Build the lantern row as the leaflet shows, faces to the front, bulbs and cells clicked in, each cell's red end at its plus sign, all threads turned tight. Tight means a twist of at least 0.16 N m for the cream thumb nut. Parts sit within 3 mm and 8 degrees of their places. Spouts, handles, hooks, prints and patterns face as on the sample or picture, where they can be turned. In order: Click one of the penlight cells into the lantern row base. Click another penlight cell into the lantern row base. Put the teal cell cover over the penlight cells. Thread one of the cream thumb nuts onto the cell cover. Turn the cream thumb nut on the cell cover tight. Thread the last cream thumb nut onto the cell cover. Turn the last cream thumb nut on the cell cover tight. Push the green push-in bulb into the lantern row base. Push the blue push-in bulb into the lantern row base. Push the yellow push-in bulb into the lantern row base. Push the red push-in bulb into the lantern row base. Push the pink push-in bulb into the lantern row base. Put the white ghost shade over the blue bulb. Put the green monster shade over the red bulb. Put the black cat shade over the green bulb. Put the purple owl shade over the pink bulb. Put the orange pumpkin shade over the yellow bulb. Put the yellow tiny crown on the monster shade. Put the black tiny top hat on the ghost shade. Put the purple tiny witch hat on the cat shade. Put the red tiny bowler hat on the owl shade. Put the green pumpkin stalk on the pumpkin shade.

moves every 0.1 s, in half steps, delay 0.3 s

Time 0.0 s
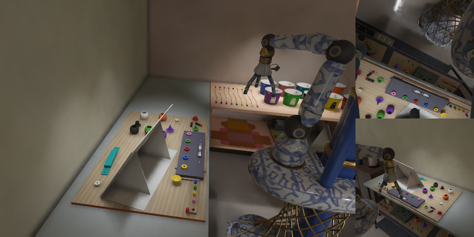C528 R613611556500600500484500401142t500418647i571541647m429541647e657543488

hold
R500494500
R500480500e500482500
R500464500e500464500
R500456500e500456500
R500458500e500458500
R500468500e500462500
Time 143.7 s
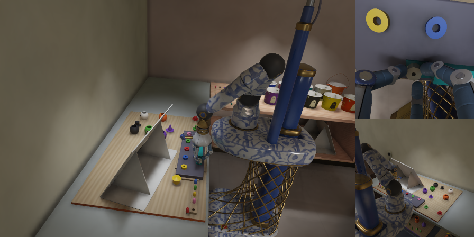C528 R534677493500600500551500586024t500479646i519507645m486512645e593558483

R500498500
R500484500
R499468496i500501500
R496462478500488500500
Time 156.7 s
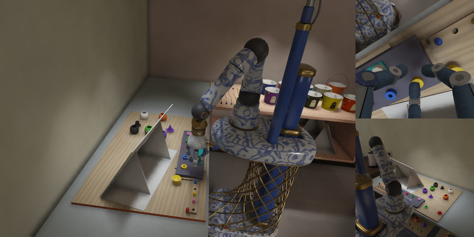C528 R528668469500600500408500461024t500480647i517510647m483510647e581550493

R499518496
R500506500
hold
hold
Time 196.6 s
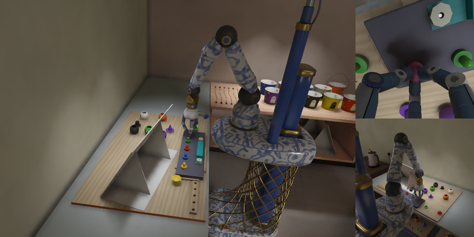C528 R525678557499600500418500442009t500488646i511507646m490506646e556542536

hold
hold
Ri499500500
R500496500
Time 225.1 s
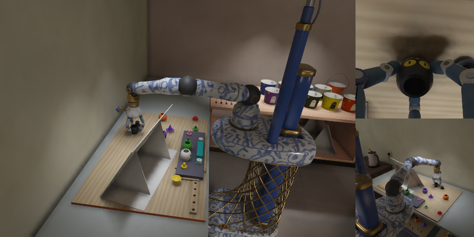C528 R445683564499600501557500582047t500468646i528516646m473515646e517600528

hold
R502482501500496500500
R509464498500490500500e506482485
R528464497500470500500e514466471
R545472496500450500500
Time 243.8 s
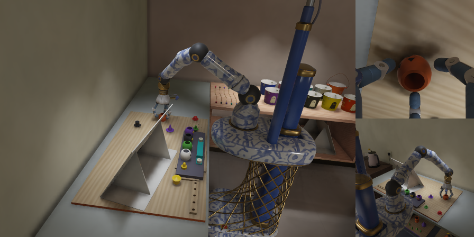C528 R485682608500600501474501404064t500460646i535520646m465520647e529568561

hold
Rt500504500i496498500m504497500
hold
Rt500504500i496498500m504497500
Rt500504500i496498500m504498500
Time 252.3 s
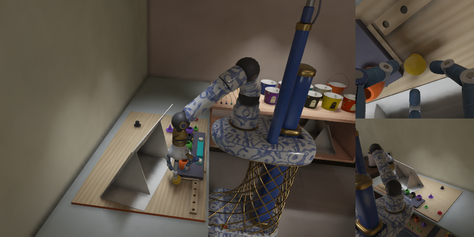C528 R507674462499600500406499467051t500466647i529517646m471517646e570563484

R500530500e495518488
R501538498498500499500e491520487
R500538500e488520490
R500530500
R500518500
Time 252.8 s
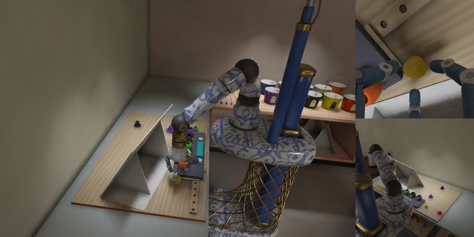C528 R507678462499600500406499467052t500466646i529517647m471517646e568567482

R500508500
hold
hold
Rt500502500i497498499m501499500
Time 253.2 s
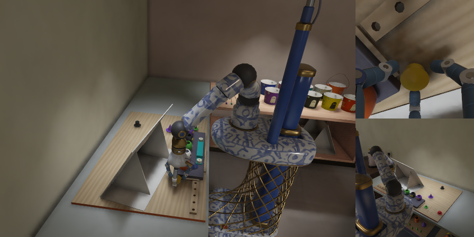C528 R507684462499600500406499467052t500466646i529517647m471517646e567569481

Rt500508500i492495499m506496500
Rt500511501i489494500m509494501
Rt500510500i494497500m509495500
Rt500505500i496498500m504498500
Ri497498498m503498498
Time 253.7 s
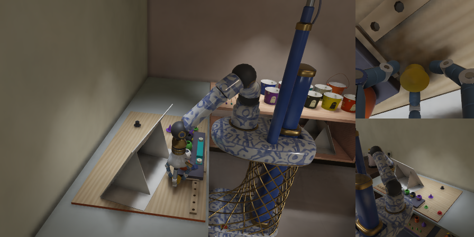C528 R507684462499600500406499467042t500471646i525514646m474515646e567569481

Rt500505497i492495496m507495496
Rt500507497i491494496m509494496
Rm509495497
Ri492495497
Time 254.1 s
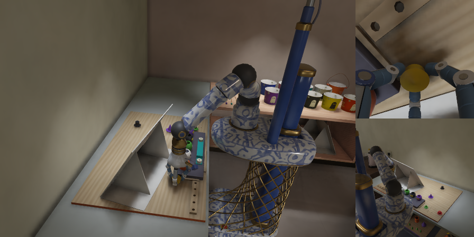C528 R507684462499600500406499467035t500475647i521513647m477513647e567569481

hold
hold
R500478500
R499454502
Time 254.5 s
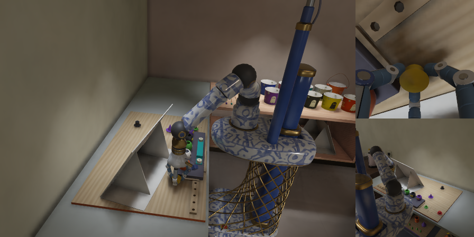C528 R507684462499600500406499467033t500476647i521512646m478513646e567569481

R500430506
R504414516
R511414541
R518428569e531440546
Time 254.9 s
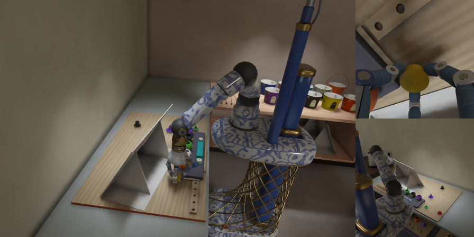C528 R507680462499600499406499467033t500476647i521512646m478513646e568566483

R522454593e526446549
R525476603
R525490609
R527498611
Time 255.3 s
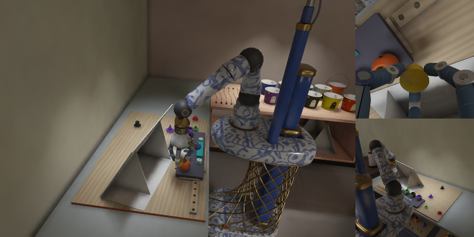C528 R509662470499600499406499467033t500476647i521512646m478513646e574554492

R527500611
R527500611e506472552
R525502603e506478545
R523506589e500482537
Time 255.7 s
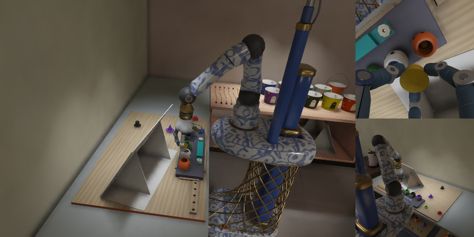C528 R515659496499600499406499467033t500476647i521512646m478513646e577542508

R515516558
R506526529
R502520509
hold
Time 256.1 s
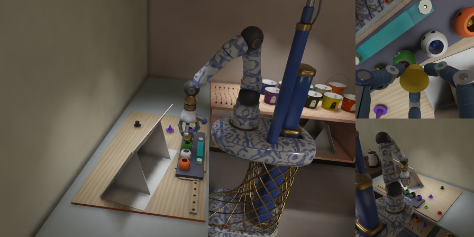C528 R520660517499600499406499467033t500476647i521512646m478513646e576538516

hold
hold
R500510500
R500522500
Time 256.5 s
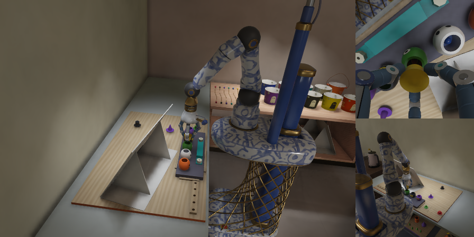C528 R521663519499600500406499467033t500476647i521512646m478513646e575539515

R500524500
R500518500
R500514500
R500512500
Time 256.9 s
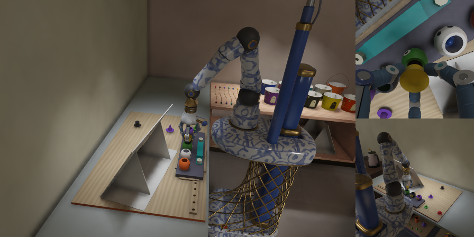C528 R520666519499600500405499467033t500476647i521512646m478513646e572541513

R502508501
hold
R500500500
hold
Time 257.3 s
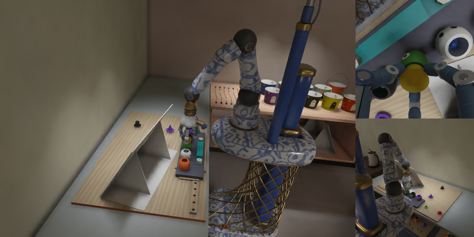C528 R520669519499600500406499467033t500476647i521512646m478513646e570542512

Rt500505498i494497498m506496498
R500498500t500502499i498499499m502499499
Rt500499500i501500500m499500500
Rt500499500i501501500m499501500
Rt500498500i501501500m499501500
Rt500498500i502501500m498501500
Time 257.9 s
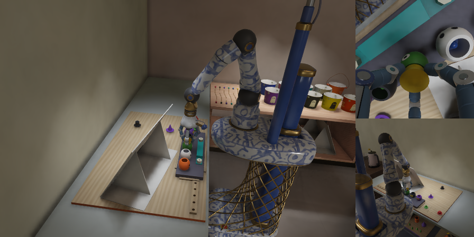C528 R521669519499600500406499467035t500475647i522512646m477513647e570542512

Rt500494500i505503500m495502500
Rt500494500i505503500m496502500
hold
Ri502501500
hold
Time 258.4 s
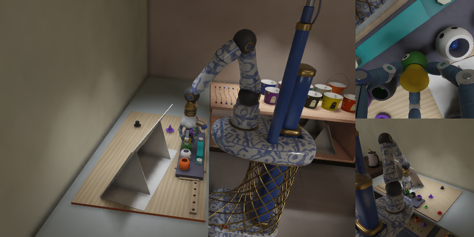C528 R521669519499600500406499467046t500469647i526515647m473515647e570542512

R500496500
R499480502
R498464508t500503500i498499500m503499500
R486462534t500505500i496497500m505497500
R472468563t500505500
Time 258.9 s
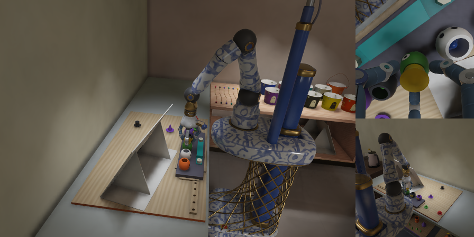C528 R520669519499600500405499467049t500467647i528516647m472516647e571541513

R458480584t500501500i499500500m501499500
R450492590t500504499i495497498m506497498e456512515
R444498590t500502500i498499500m502499500e445520510
R438500587t500503499i497498499m504498499
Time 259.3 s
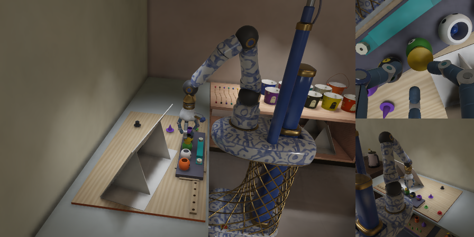C528 R516661528499600499406499467040t500472647i525514647m476514647e570539519

R431504582t500500501i500500501m499501501
R425508576
R417512566501500502500
R413514559
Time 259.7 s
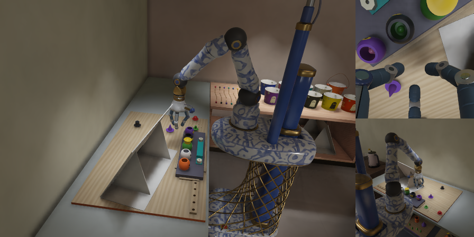C528 R505660545500600500406500467034t500474646i522513646m479512646e561542521

R410514554e428556519
R406516553e431562524
R406516553e434566534
R408514553e439566539
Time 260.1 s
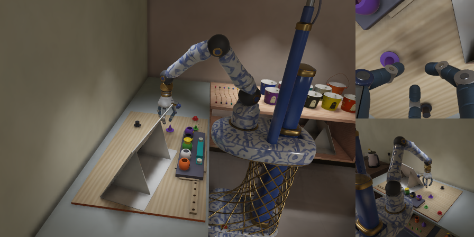C528 R485663562500600500406500467035t500474647i522513647m478513647e540555527

R406514553
R406514553
R413512550
R427512544
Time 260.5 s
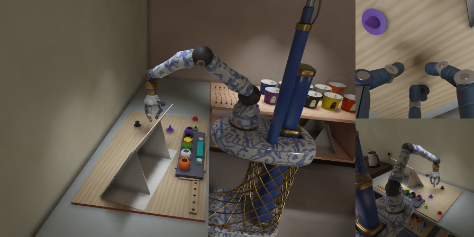C528 R468666572500600500406500467035t500474647i522513647m478513647e529566533

R453518528
R476524512
R491516502
hold
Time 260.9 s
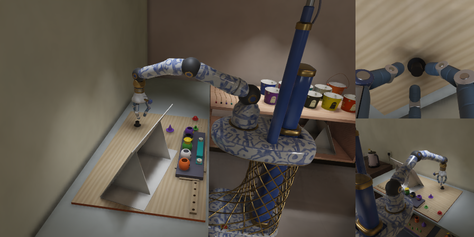C528 R449670584500600500406500467035t500474647i522513647m478513647e518586548

hold
hold
hold
R500518500
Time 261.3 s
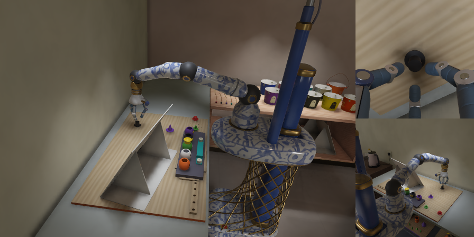C528 R447673585500600500406500467035t500474647i522513647m478513647e518588549

R501534498
R500542500
R500538500
R500530500
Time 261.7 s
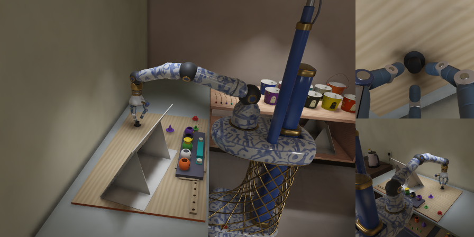C528 R447675584499600500406499467035t500474647i522513647m478513647e517589549

R500518500
R500508500502500501500
hold
hold
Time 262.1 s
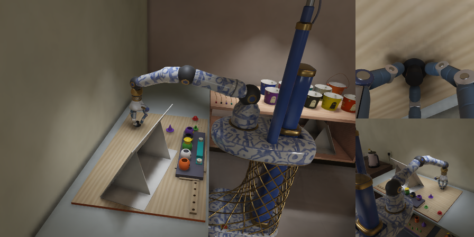C528 R447683584499600500406499467035t500474647i522513647m478513647e516593549

Rt500504500i497499500m503498500
Rt500507500i495498500m505497500
Ri495497500
Rt500506500i496497500m505497500
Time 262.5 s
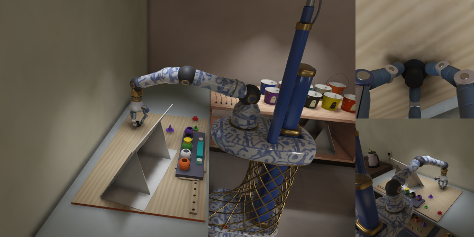C528 R447683584499600501406500467035t500474647i522513647m478513647e516593549

Rt500502499i499499499m502499499
Rt500505498i495497498m506497498
Rt500508496i491495495m509495495
Ri492495496
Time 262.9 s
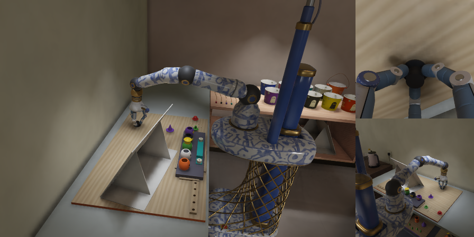C528 R447683584499600501406500467023t500481647i517510647m483510647e516593549

hold
hold
R502482499m507495497
R510464494e506474485
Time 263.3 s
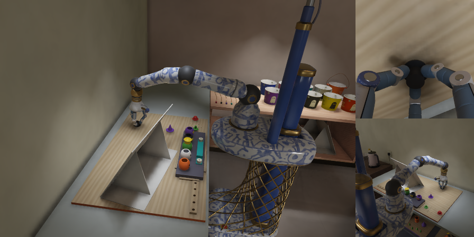C528 R447683584499600501406500467020t500483646i516509646m485510646e516593549

R535458481e516444465
R562462465e530420446
R579462454t500505498i493497498m507495497e542410441
R587464450t500506497i492496497m507495496e549412443
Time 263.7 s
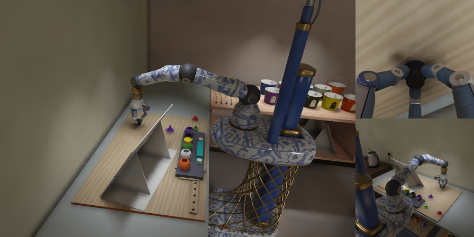C528 R449679583499600501406499467020t500483646i516509646m484510646e517590547

R591466449e554418449
R591466449e558424456
R591466449t500506498e565430462
R591466451e567434467
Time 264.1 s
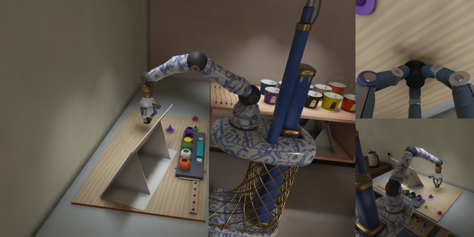C528 R465671574498600501406498467020t500483646i516510646m484509646e526572536

R591466451e572438472
R589468448e577442478
R589470448e582446483
R589470448e584450488
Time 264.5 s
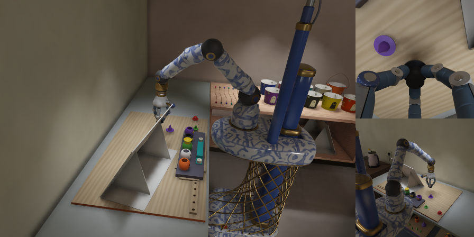C528 R487663562498600501406498467020t500483647i516510646m484509646e545552526

R583474440
R576478430
R559488417
R541496406
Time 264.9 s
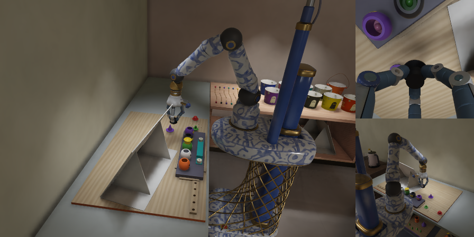C528 R506657550498600501406498467020t500483647i516510646m484509646e563540524

R524504399
R515508396499500498500e519506462
R509510394e514512452
R505510393
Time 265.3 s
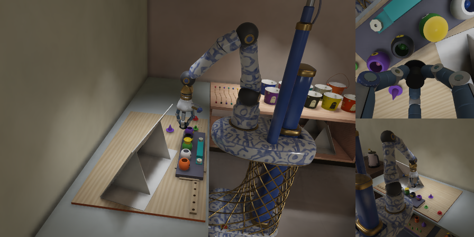C528 R515655533498600501406499467020t500483647i516510646m484509646e574536523

R504512404
R502514418
R501520446
R501524475i493495496
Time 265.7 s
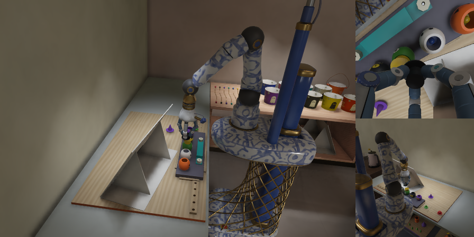C528 R518658508499600501406500467020t500483647i516510646m484509646e578540511

R500516494
hold
R500500500
Rt500506498i494496498m506497498
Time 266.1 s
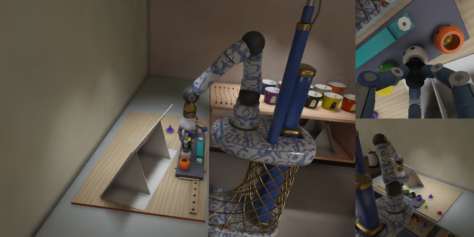C528 R518662500499600501406500467020t500483647i516509646m484509646e577542506

R500502500t500505498i496497498m505497498
R500510500
R502520501
R501522502
R499518502
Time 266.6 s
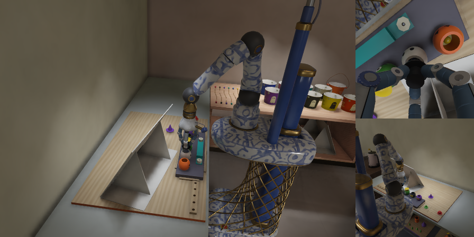C528 R518663500499600500406499467021t500483647i516509646m484510646e576543506

R500516500
R500514500
hold
hold
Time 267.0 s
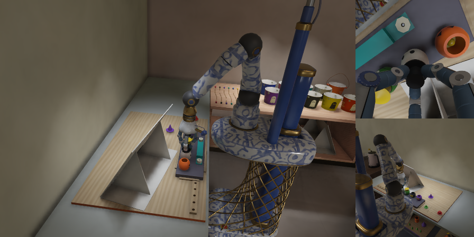C528 R518667500499600500406499467021t500483647i516509646m484510646e574545504

Ri494496498
hold
Rt500504498i495497498m504497498
Rt500501499i499499499m501499499
R500498500t500499500i501500500m499500500
Rt500499500i501501500m499501500
R500496500t500498500i502501500m499501500
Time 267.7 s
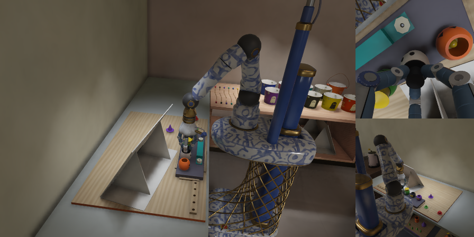C528 R518668500499600500406499467021t500482647i517510646m484510646e573545504

R500494500t500498500i502501500m498501500
R500494500t500494500i505503500m496502500
R500496500i503502500
hold
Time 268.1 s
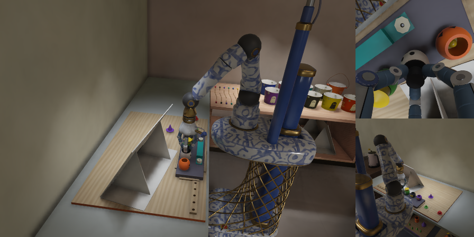C528 R518668500499600500406499467025t500480647i519511646m482511646e574545504

hold
Rm499500500
R499498502
R501482504e512494503
R502468515e521486514
R503464542
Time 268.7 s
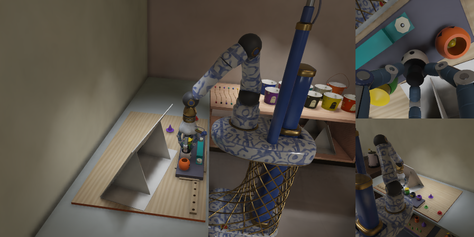C528 R518667500499600500406499467034t500475647i522512646m479512646e574544504

R503470571
R497480593
R490490601
R483500603
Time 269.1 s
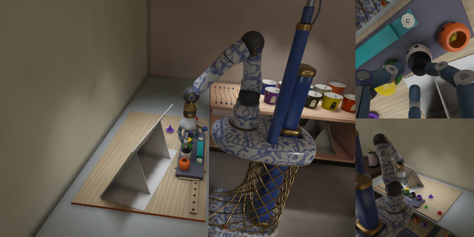C528 R518661507499600500406499467034t500475647i522513646m478512646e577540511

R477506604
R472512600e451512513
R466516598e442520513
R463520595e438524520
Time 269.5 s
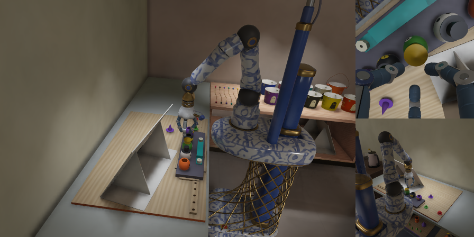C528 R516659528499600500406499467034t500475647i522513646m478512646e571538520

R462520597e436526528
R460518597e436528530
R459518592
R460518584
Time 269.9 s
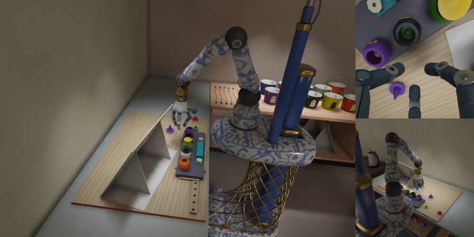C528 R508663550500600500406500467034t500475647i522513646m478512646e558543524

R465518573
R479524546
R492526521
R498516506
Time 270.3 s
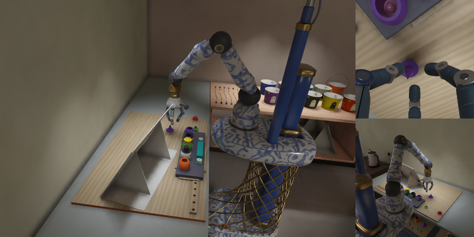C528 R500667568500600500406500467034t500475647i522513646m478512646e547548530

hold
hold
hold
R500500500
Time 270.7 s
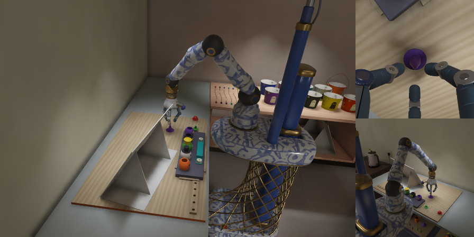C528 R498671574500600501406500467034t500475647i522513646m478512646e542552534

R500508500
R500520500
R500530500
R499534502
R500534500
